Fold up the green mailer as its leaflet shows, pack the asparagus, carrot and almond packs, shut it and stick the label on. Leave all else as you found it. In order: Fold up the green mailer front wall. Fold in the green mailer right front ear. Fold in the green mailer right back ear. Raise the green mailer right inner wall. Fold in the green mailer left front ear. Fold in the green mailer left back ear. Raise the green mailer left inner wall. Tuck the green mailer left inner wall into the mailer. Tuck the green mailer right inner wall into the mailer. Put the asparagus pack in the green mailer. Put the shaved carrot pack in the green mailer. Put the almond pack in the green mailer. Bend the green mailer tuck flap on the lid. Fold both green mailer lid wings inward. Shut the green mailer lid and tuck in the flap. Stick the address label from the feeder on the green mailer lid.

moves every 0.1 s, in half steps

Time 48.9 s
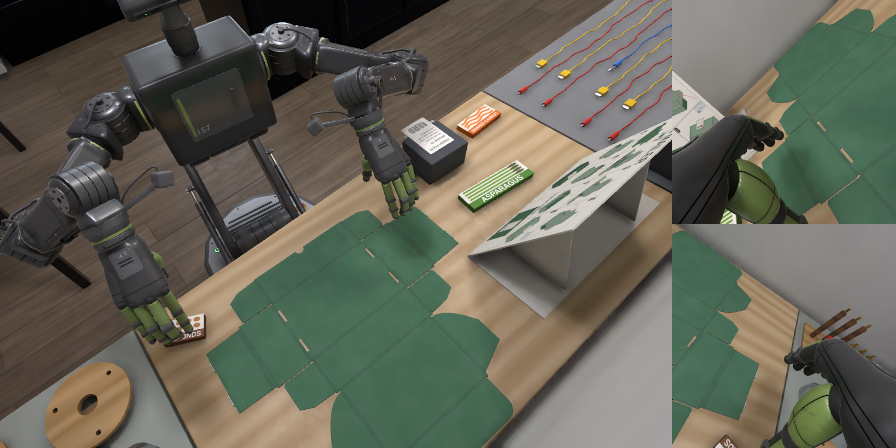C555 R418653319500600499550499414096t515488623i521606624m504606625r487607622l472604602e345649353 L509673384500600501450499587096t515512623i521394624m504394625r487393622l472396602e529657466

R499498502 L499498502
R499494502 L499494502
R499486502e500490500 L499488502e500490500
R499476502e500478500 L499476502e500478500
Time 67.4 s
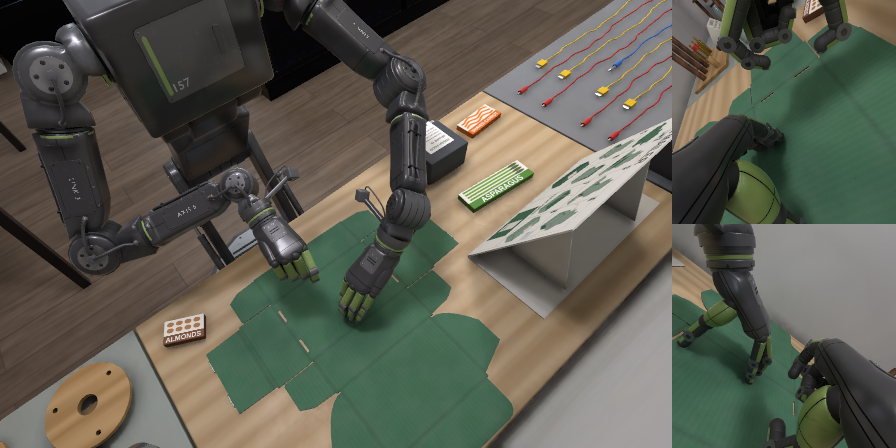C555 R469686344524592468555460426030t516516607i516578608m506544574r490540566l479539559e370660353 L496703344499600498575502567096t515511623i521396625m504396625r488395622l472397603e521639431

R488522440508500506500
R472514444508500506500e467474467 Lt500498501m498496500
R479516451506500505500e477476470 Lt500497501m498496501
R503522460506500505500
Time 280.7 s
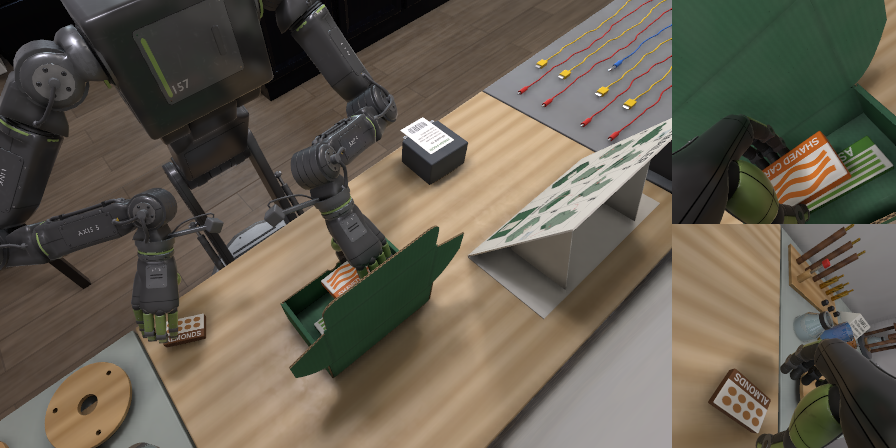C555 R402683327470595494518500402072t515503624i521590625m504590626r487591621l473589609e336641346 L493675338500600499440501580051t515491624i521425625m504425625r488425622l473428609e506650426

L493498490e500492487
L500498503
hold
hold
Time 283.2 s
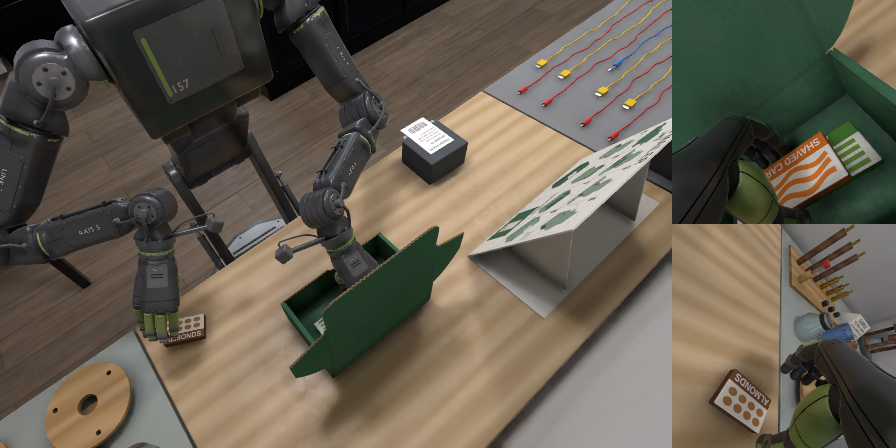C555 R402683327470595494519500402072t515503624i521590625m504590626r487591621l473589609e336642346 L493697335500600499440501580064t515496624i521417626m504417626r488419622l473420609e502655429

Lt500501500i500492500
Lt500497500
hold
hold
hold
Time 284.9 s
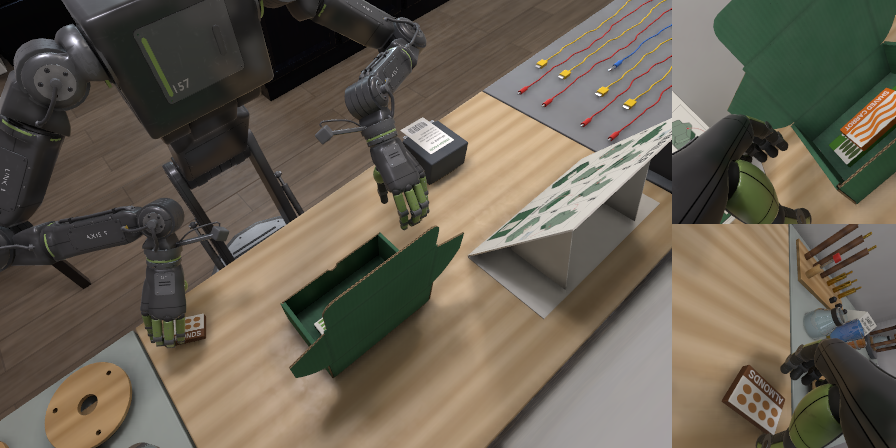C555 R402691327470595494519500402072t515503624i521590625m504590626r487591621l473589609e335643348 L516669374506599485457516589068t515495624i521412626m504412625r488411622l473410609e526641471

L551476591491514496500
L552476590491514496500
L551476589492512497500
L550476583492512497500
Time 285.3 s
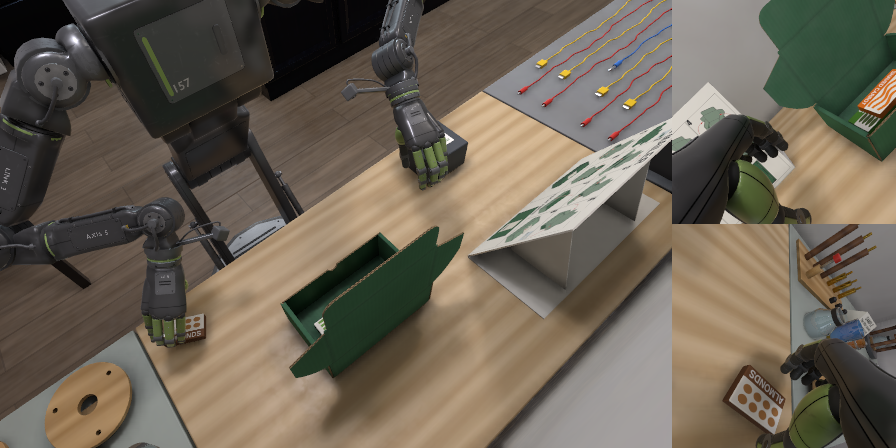C555 R403691328470595494519500402072t515503624i521590625m504590626r487591621l473589609e336643348 L527664393507597478467523591068t515495624i521412626m504412625r488411622l473410609e530614498

L541478571492510494500
L534480558494510495500e491350518
L518488536e490416507
hold
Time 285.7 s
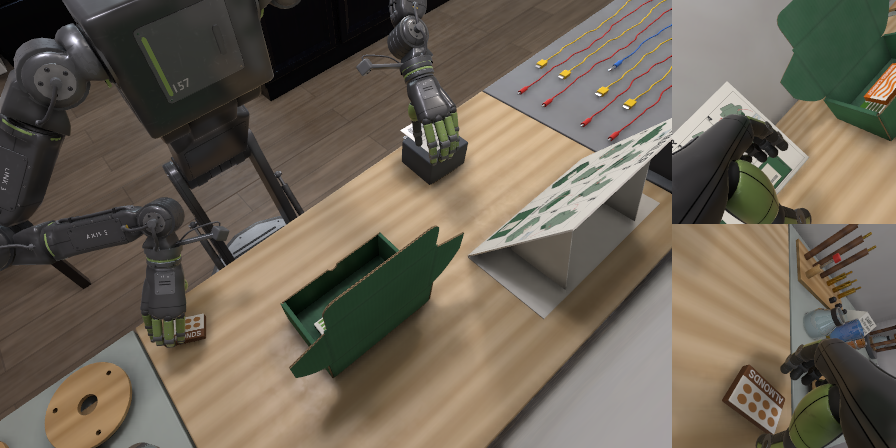C555 R402691328470595494519500402072t515503624i521590625m504590626r487591621l473589609e336643348 L533661404508596474473527592068t515495624i521412626m504412625r488411622l473410609e528584505

hold
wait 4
L497498500
hold
L498498499
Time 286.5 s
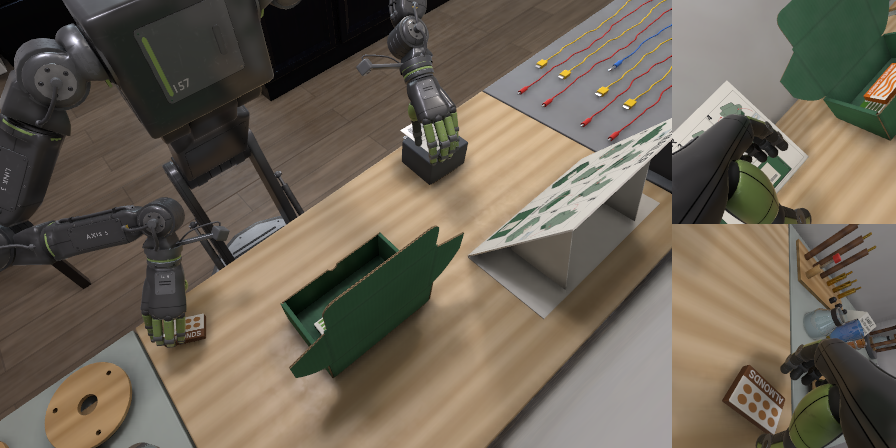C555 R403691328470595494519500402072t515503624i521590625m504590626r487591621l473589609e336643348 L533661404508596474472527592068t515495624i521412626m504412625r488411622l473410609e528583505

L498498499
hold
R500506500
R501520498500502500500
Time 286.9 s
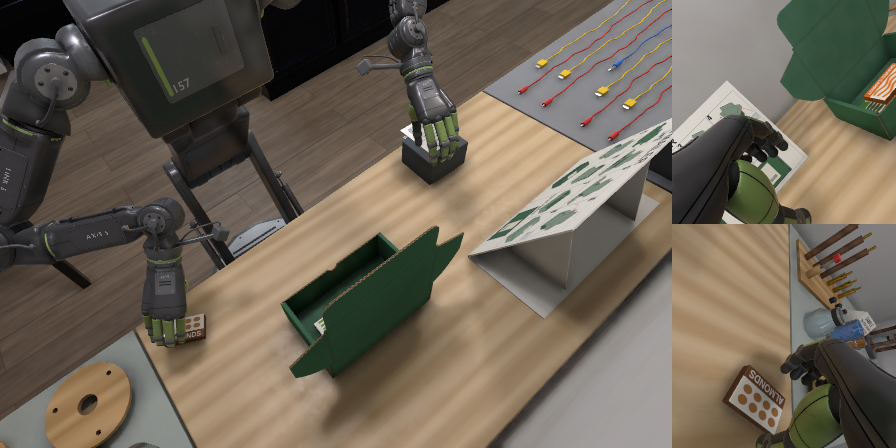C555 R403691328470595494519500402072t515503624i521590625m504590626r487591621l473589609e336643348 L533661404508596474472527592068t515495624i521412626m504412625r488411622l473410609e528584505

R503532500
R500536500
R500532500t500511500i500489500m500489500r500489500l500491500
R499524502t500513500i500488500m500488500r500488500l500490500
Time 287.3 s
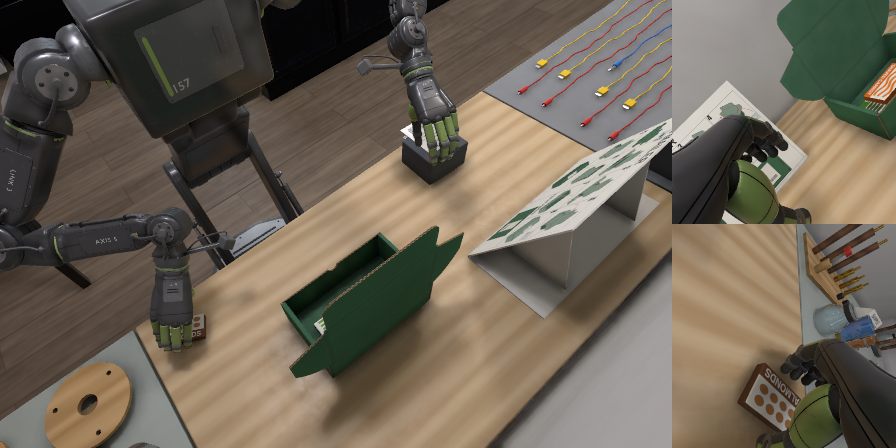C555 R403699327470595494518500402069t515505624i521588625m504589626r487589621l473588610e337646350 L533661404508596474472527592068t515495624i521412626m504412625r488411622l473410609e528584505

R499514502t500512500i500488500m500488500r500488500l500490500
Rt500505500i500498500m500497500l499498499
Rt500503500i500499500r500496500l499498500
Rt501508499i500496499m500499499
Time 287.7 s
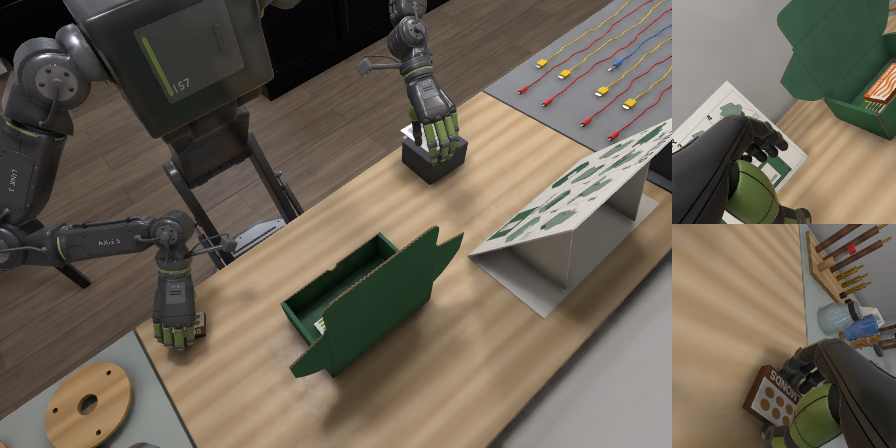C555 R403701328470595494518500402050t515514625i521579625m504580626r487577621l473579609e337646350 L533661404508596474472527592068t515495624i521412626m504412625r488411622l473410609e528584505

R498500499t501511499i500494500m500497499r500498500
hold
R498500499t500512498i500492499m500494499r500497500l500497500
Ri500491499r500497500l500496500
Rt500512498m500494499r500497500
Rt500513498r500498500
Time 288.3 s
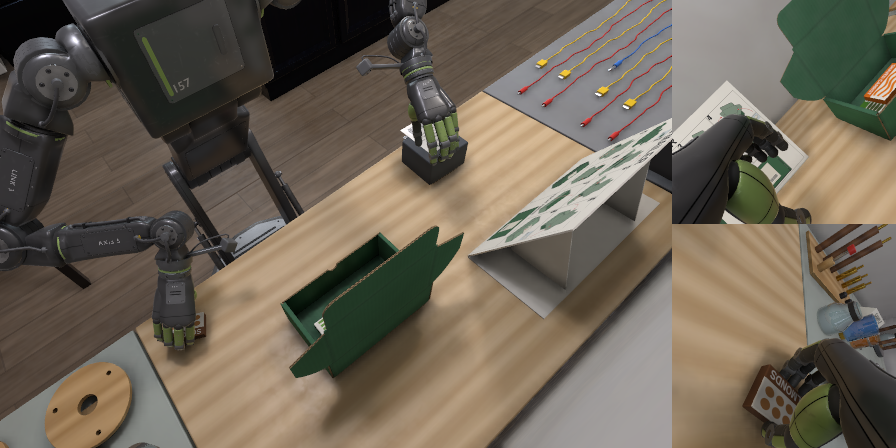C555 R403701327470595494518499402047t515516624i521577625m504578625r487574622l472574609e337646350 L533661404508596474472527592068t515495624i521412626m504412625r488411622l473410609e528584505

R497498500
R499472502
R504442501
R530430500500496500500
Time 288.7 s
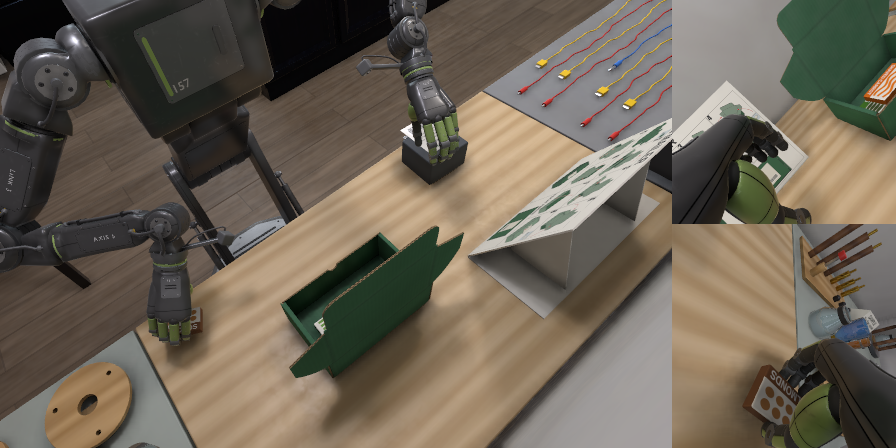C555 R404693328470595494518500402047t515516624i521577625m504578625r487574622l472574609e337645349 L533661404508596474472527592068t515495624i521412626m504412625r488411622l473410609e528584505

R556434505500492500500e557514475
R565448507500490500500
R561464506500490500500
R560472508500490500500e563494460
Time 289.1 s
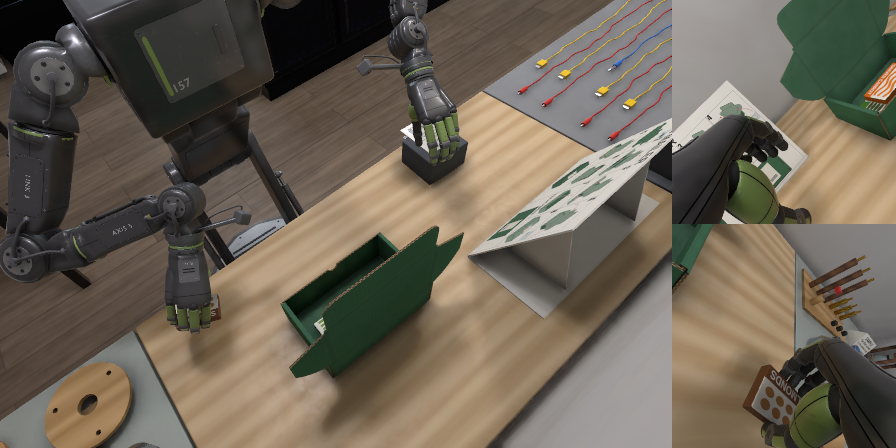C555 R418683329470595492525500403047t515516624i521577625m504578625r487574622l472574609e350649345 L533661404508596474472527592068t515495624i521412626m504412625r488411622l473410609e528584505

R552476507500492500500e564444418
R542478504500494500500e558426416
R536480502502494501500e551442443
R536480502503494500500e548458463
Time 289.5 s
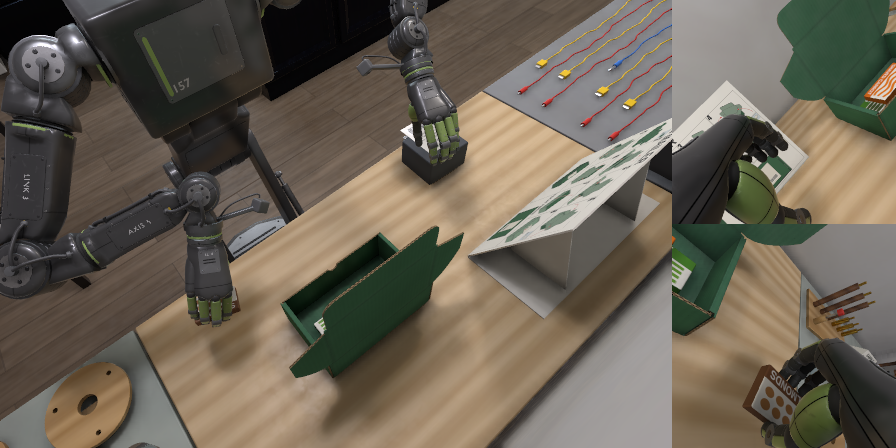C555 R429678330470595490531500405047t515516624i521577625m504578625r487574622l472574609e363637330 L533661403508596475472527592068t515495624i521412626m504412625r488411622l473410609e528584505

R548476506501494498500e556464469
R568470509500490500500e578466474
R586468510500486500500e590468480
R594474508501486498500e589476492
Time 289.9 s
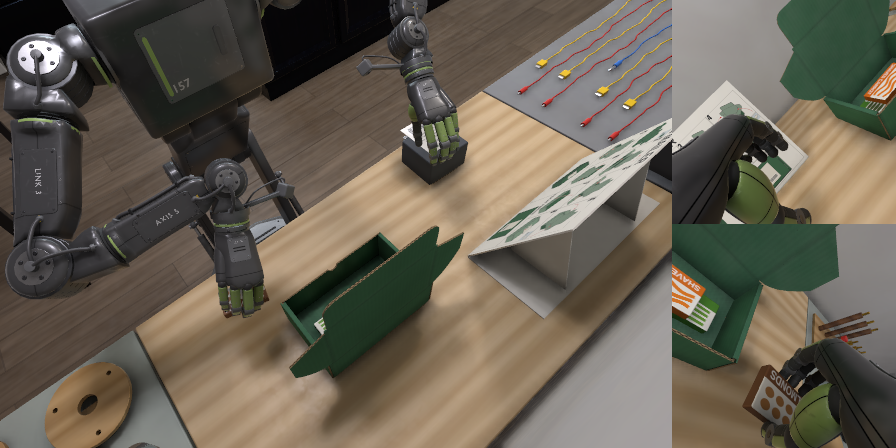C555 R445672331471595488538500408047t515516624i521577625m504578625r487574622l472574609e379629324 L533661404508596475472527592068t515495624i521412626m504412625r488411622l473410609e528584505

R596482510501486498500e585486504
R594490511498484499500e582492512
R596496512498484499500e580494518
R594502511501486498500e576494522
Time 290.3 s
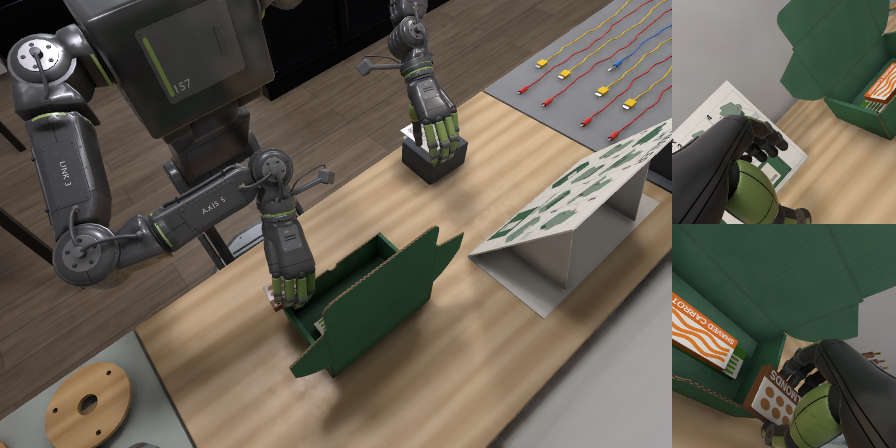C555 R467671334472595485549500413047t515516624i521577625m504578625r487574622l472574609e398627326 L533661404508596474472527592068t515495624i521412626m504412625r488411622l473410609e528584505

R596506510501486498500
R596508510500484497500
R588506509500486497500
R574506508500488497500
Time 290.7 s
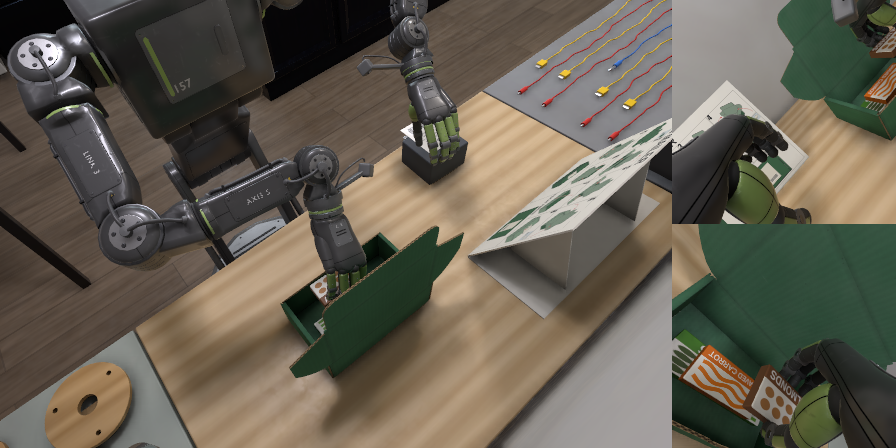C555 R488673336474595483558501418047t515516624i521577625m504578625r487574622l472574609e413626333 L533661404508596474472527592068t515495624i521412626m504412625r488411622l473410609e528584505

R551504506500492497500
R522500501498496499500
R503498500
hold
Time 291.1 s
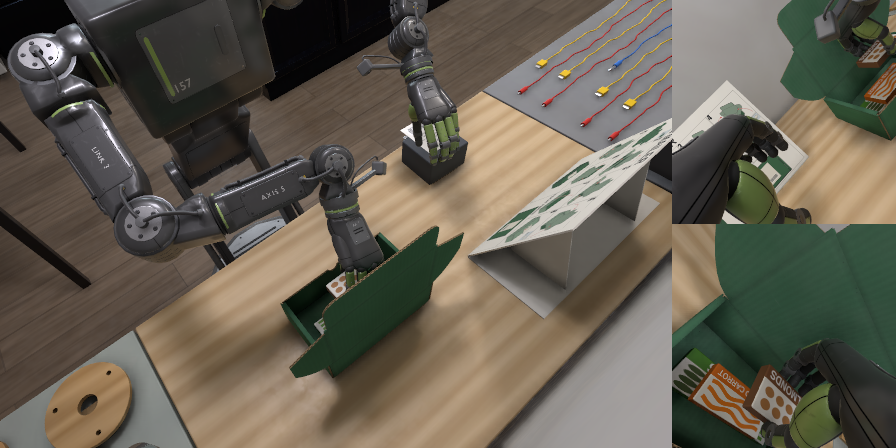C555 R493673336475595481560500420047t515516624i521577625m504578625r487574622l472574609e418625336 L533661404508596474472527592068t515495624i521412626m504412625r488411622l473410609e528584505

hold
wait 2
R494498501
hold
R496498499
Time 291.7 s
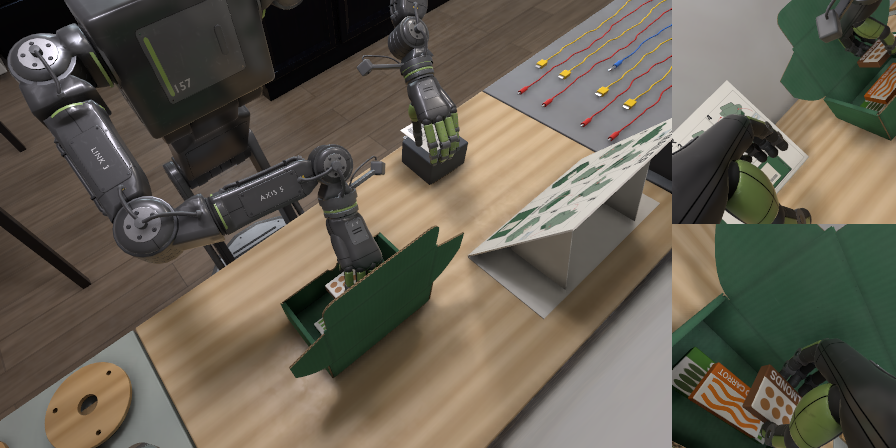C555 R493673336475595481560500420047t515516624i521577625m504578625r487574622l472574609e418625336 L533661404508596474472527592068t515495624i521412626m504412625r488411622l473410609e528584505

hold
hold
R502528497e502506507
R505560494e500518513
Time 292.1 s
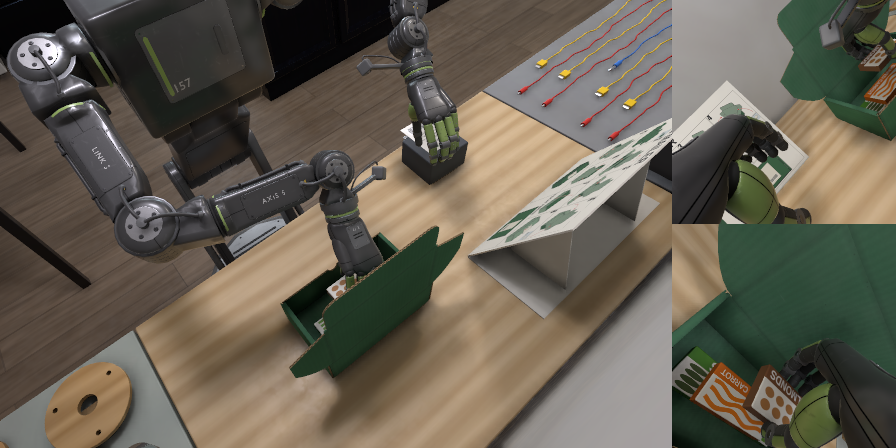C555 R493678335475595481560500420047t515516624i521577625m504578625r487574622l472574609e418626336 L533661404508596474472527592068t515495624i521412626m504412625r488411622l473410609e528584505

R504568495e502526517
R500560500e502524517
R497544500
R497528500t499510499i500494499m500497500
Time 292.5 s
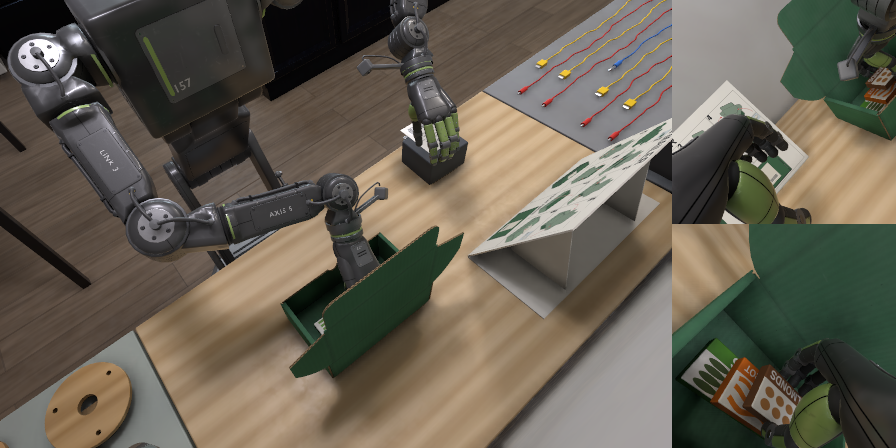C555 R494690335475595481560500420047t515516624i521577625m504578625r487574622l472574609e418631339 L533661404508596474472527592068t515495624i521412626m504412625r488411622l473410609e528584505

R497514500t500503500i500498500m500499500r500499500
Rt500499500i500501500m500501500r500501500l500501500
Rt500497500i500504500m500503500r500504500l500504500
Rt500495500i500505500m500505500r500506500l500506500
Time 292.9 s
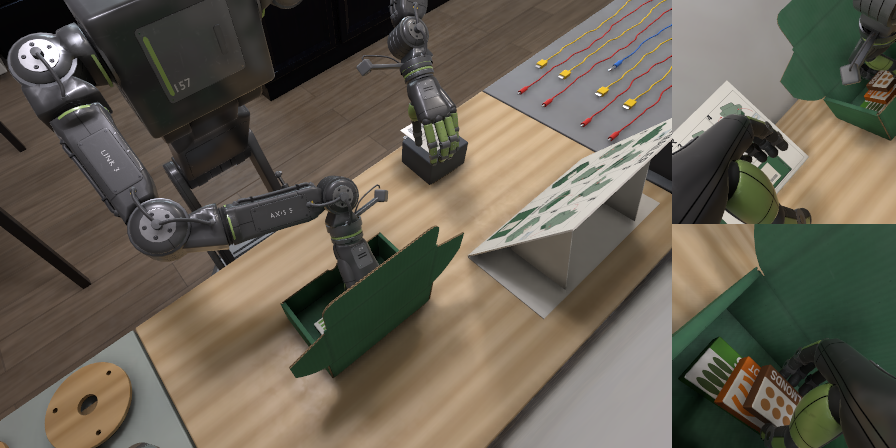C555 R494691335475595481560500420052t515513624i521580625m504580626r487575622l472576609e418632340 L533661404508596474472527592068t515495624i521412626m504412625r488411622l473410609e528584505

Rt500492500i500508500m500508500r500513500l500514500
R497498500t500495500i500506500m500505500r500513500
Ri500503500r500507500
hold
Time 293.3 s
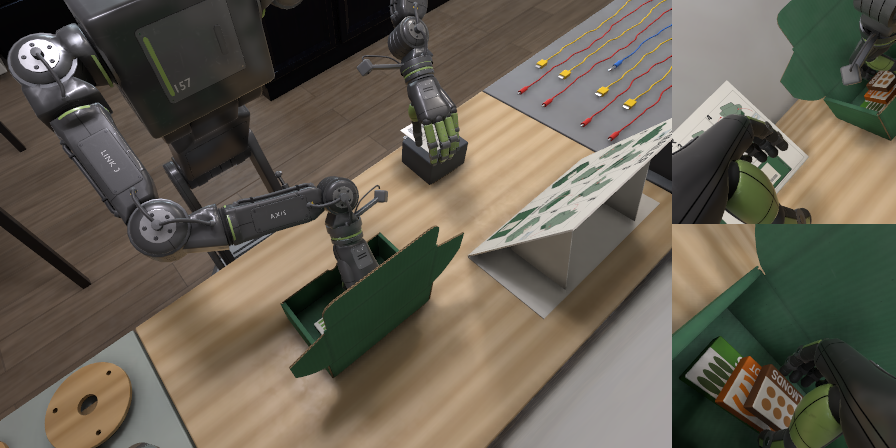C555 R494692335475595481560500420064t515507624i521586625m504586626r487588622l472589609e418632340 L533661404508596474472527592068t515495624i521412626m504412625r488411622l473410609e528584505

hold
R497464500 L490470477500498500500t500488500i500510500m500512500r500512500l500511500
R493432500501500498500t500507500i500495500m500494500r500494500l500496500 L482444454498494499500
R472428491504500495500t500513500i500488500m500488500r500488500l500490500 L478432446498492499500t500488500i500509500m500512500r500512500l500510500
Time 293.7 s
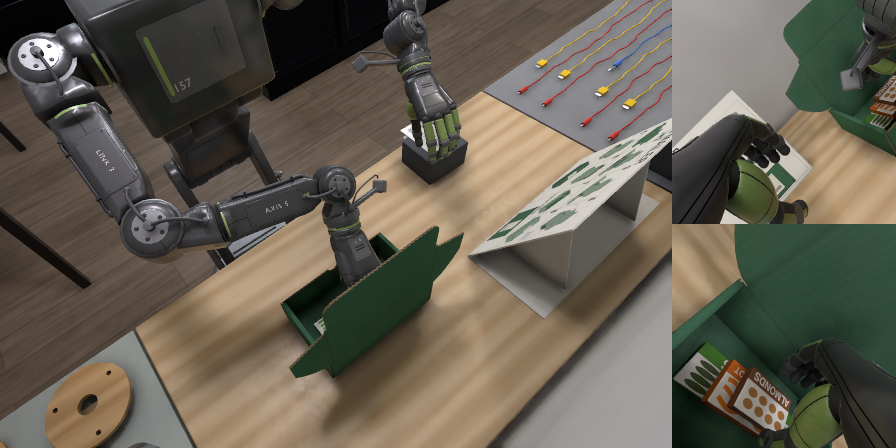C555 R493682335476595482560500420058t515510624i521584626m504583626r487584622l473586610e417629338 L532653397509596474470528591049t515485624i521420626m504422626r488421622l473420609e529587504

R446440485505500494500m500488500r500488500l500490500 L478426443500492500500t500490500i500512500m500507500r500510500l500509500
R423458479506500489500t500511500i500488500m500487500r500488500l500490499e421488448 L476424439500492500500t500492500i500506500m500506500r500505500l500505500e509662442
R408476476507500488500t500510500i500489500m500492500r500489500l500490500e400494449 L473422437500494500500t500498500i500507500m500505500r500505500l500504500e518628400
R401484468510500487500t500508500i500494500m500494500r500494500l500490500e384496457 L472420434498492499500t500497500l500502500
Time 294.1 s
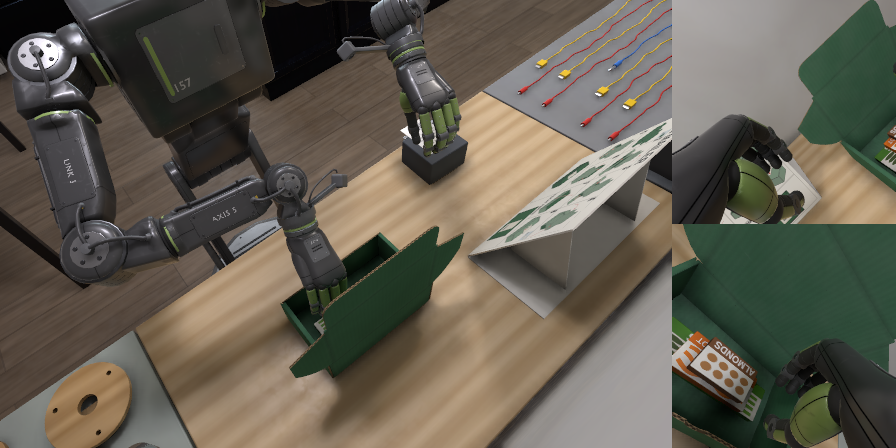C555 R476675330485598486560498420029t515524625i521568626m504569626r487569622l473572609e400627327 L527636383510596474464528589034t515478625i521429626m504429626r488429622l473426609e532618491

R402482461512498484500t500503500i500495500m500496500r500495500l500495500e371492465 L474420432498490499500t500497499i500505499
R406478451513498480500t500499500i500498500m500499500l500497500e359484474 L474422428498490499500t500499500i500501500l500501500
R414474442514500475500t500504499i500495499m500498499e357474487 L474428422498490499500t500499500e516494354
R424472432516500472500t500501500i500499500e361466498 L471446415498488499500i500499500e502482358
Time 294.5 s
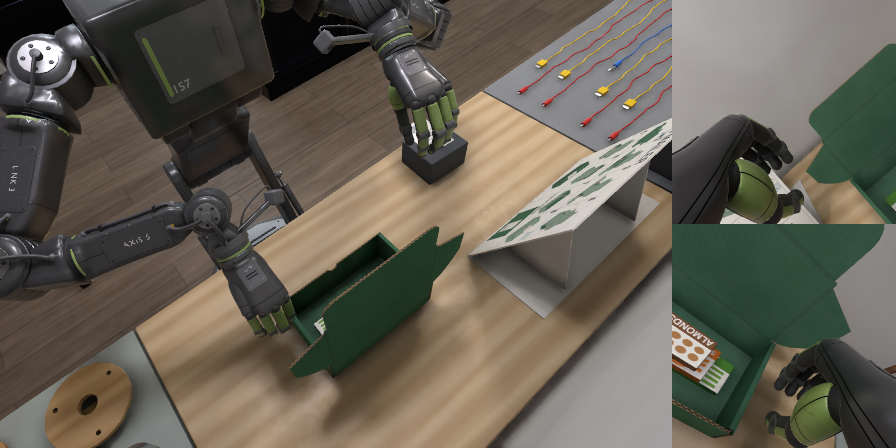C555 R457670318502600496561496421023t515527624i521564625m504566625r487566622l473568609e370623321 L522621366512596474458529586031t515476624i521431626m504430626r488430622l473428609e536624459

R435470423517498470500t500506499i500497499m500498499e373460509 L467464407498488499500e488486363
R453470417517498470500t500500501i500502500m500500501 L466486402498488499500
R474470412519500469500 L468502400498486499500
R505470414517500470500t500498500 L468514400497486498500
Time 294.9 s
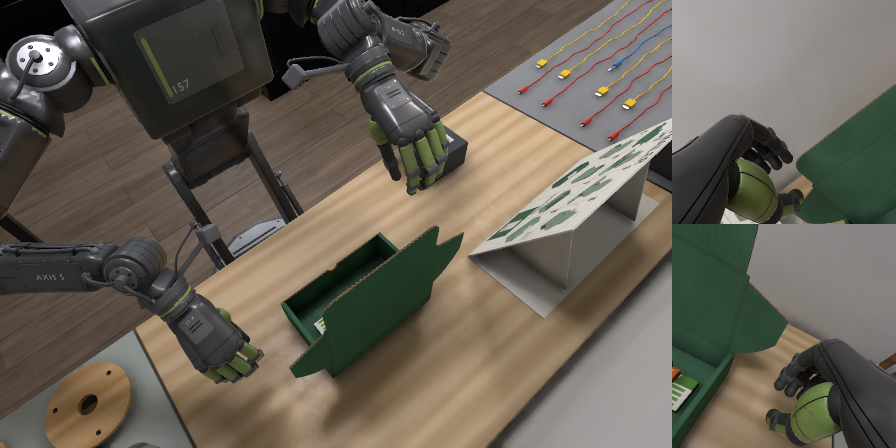C555 R449664300524597510560493420022t515528625i521565625m504566626r487566622l473568609e347616324 L514619343516596475449530581030t515476624i521431625m504430626r488430622l473428609e532622431

R537472418513500472500 L469520401496486499500
R552476431511498476500m500500499 L474520412497488500500
R550482447509498482500 L478516426497490500500
R535488471504500491500 L485510456
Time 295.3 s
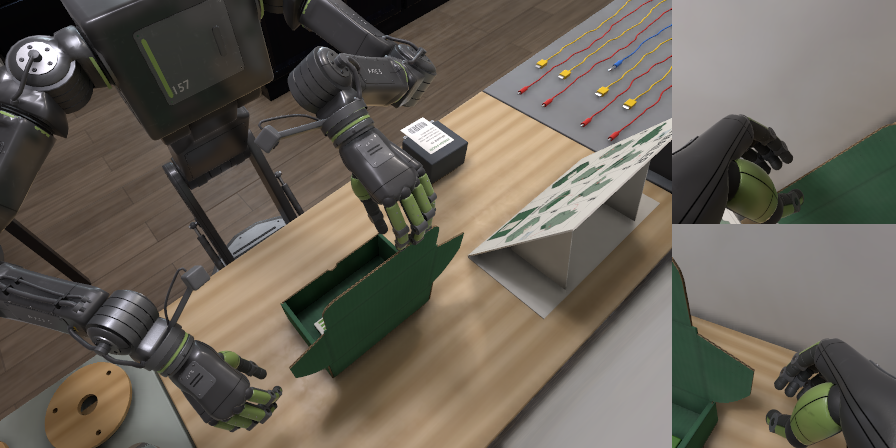C555 R460659285539590518560491421023t515528624i521566625m504566625r487566622l473568609e353616322 L509624324518595476443530576030t515476624i521431625m504430626r488430622l473428609e522622414

R513492492 L494502488
hold
hold
L502500504498500499500
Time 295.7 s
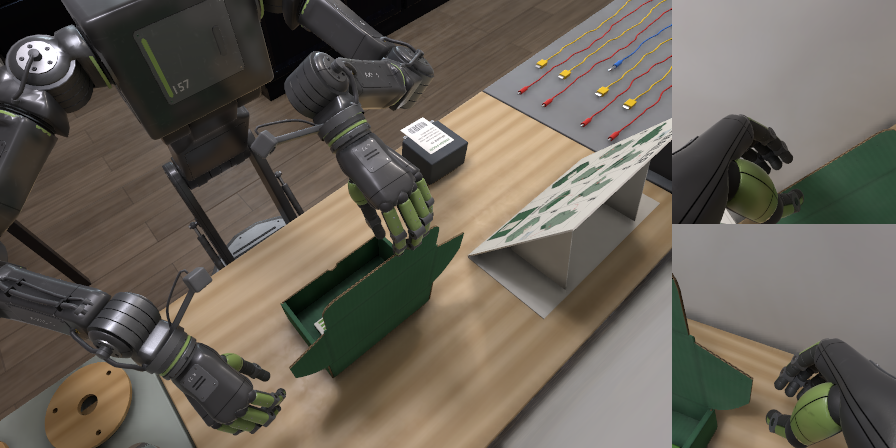C555 R461659285539590518560490420023t515528624i521566625m504566625r487566622l473568609e354616321 L508623324519595475443531576030t515476624i521431625m504430626r488430622l473428609e520622413

L502500501
R502500501
R504500505
hold
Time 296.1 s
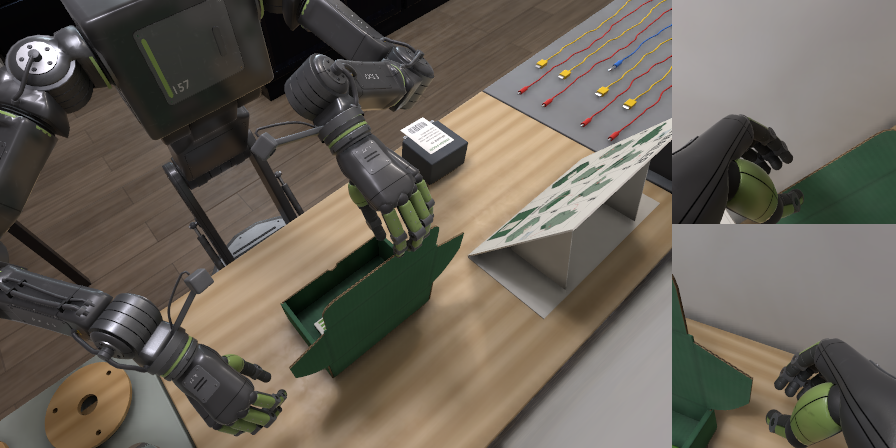C555 R461659285539590518560490420023t515528624i521566625m504566625r487566622l473568609e355616321 L508624324519595474443532576030t515476624i521431625m504430626r488430622l473428609e520622413

hold
hold
L506520499t500498500i500503500m500503500r500503500l500502500
L508544496t500495500i500505500m500506500r500505500l500505500
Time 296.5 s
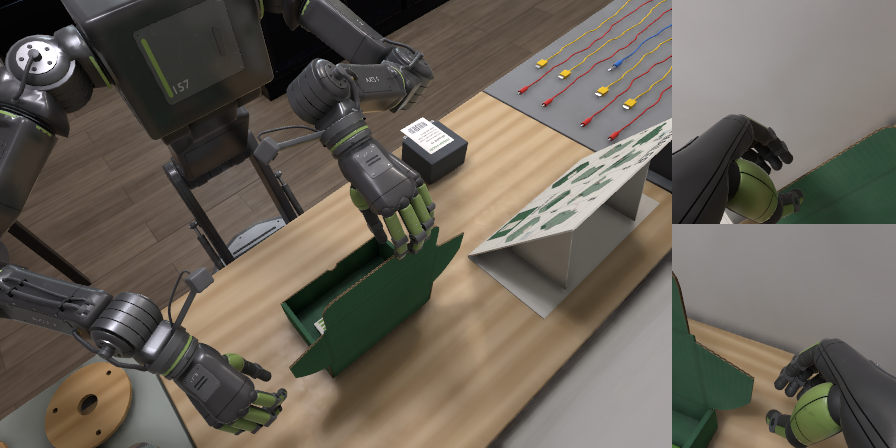C555 R461659285539590518560490420023t515528624i521566625m504566625r487566622l473568609e355616321 L509627323519595475443532576028t515475624i521432625m504432626r488431622l473429609e520623413

L507554498i500505500r500505500e501522516
L504546501t500499500i500501500m500501500r500504500l500504500
L502526504t500494499i500504499m500502499r500502500
L499508504t500498500i500501500m500501500
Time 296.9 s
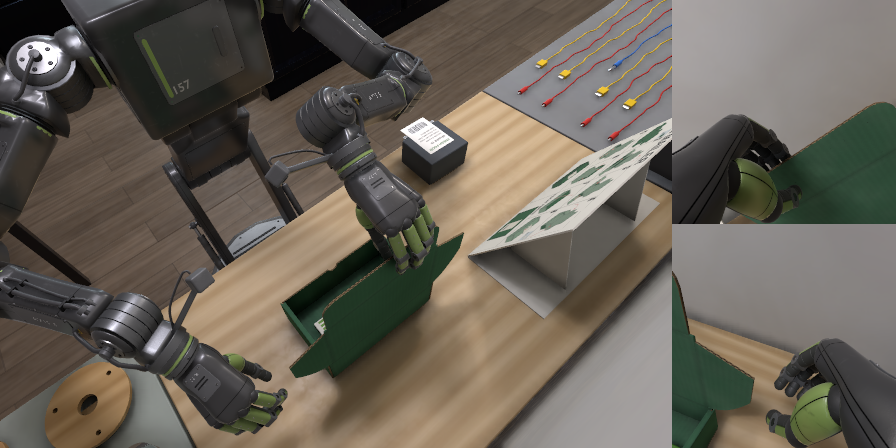C555 R461659285539590518560490420023t515528624i521566625m504566625r487566622l473568609e355616321 L510635323519595474443532576019t515470624i521437625m504436625r488436622l473433609e520627416

Lt500496499i500503499m500502499
Lt500498500i500503500m500504500r500505500l499505500
Lt500497500i500504500m500505500
Lr500506500l500505500
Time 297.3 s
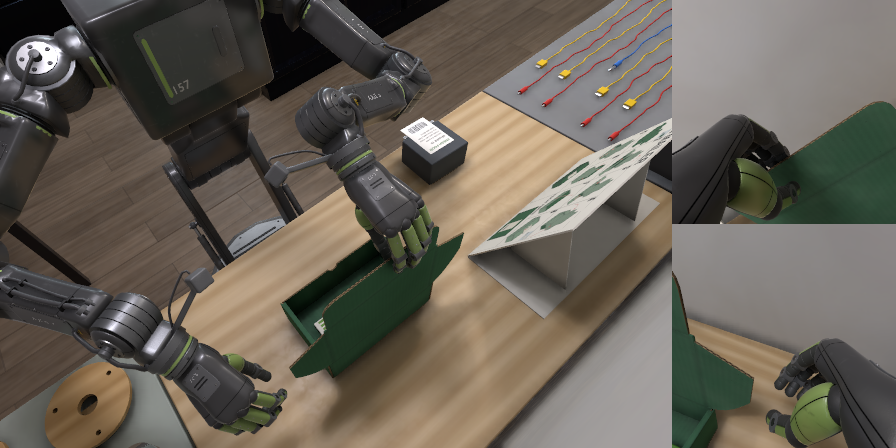C555 R461659285539590518560490420023t515528624i521566625m504566625r487566622l473568609e355616321 L510636323519595474443532576011t515467624i521440625m504440625r488440622l472438609e520627416

Lt500497500i500504500m500505500r500506500l500506500
Lt500497500i500504500m500505500r500505500l500506500
Lt500497500i500504500m500505500r500506500l500506500
Lt500497500i500504500m500505500l500505500
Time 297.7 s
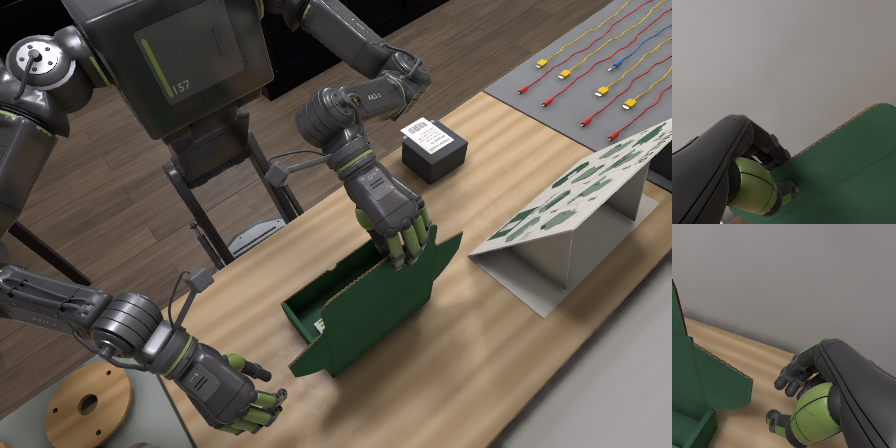C555 R461659285539590518560490420023t515528624i521566625m504566625r487566622l473568609e355616321 L510636323519595474443532576004t515464624i521445625m504446625r488447622l472444610e520627416

Lt500501500i500505500m500505500l500501500
Lt500499500m500501500l501501499
L500498503t501488496i500504498m501502498r500503499l501503499
Lt502476491i499509495m501504497r500504498l501502499
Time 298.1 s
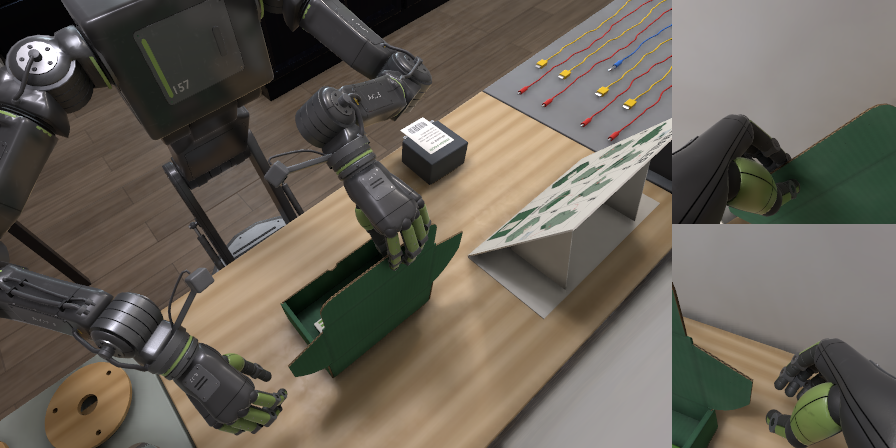C555 R461659285539590518560490420023t515528624i521566625m504566625r487566622l473568609e355616321 L510635323519595475443532576000t515464624i521449625m504448625r487448622l472445609e520627416

Lt503469486i499512493m501507496r501505498
L498498506498498499500l501503499
L490500517489498494500i499513494r501506498l501502499
L480504530480498487500m500508496r501506497
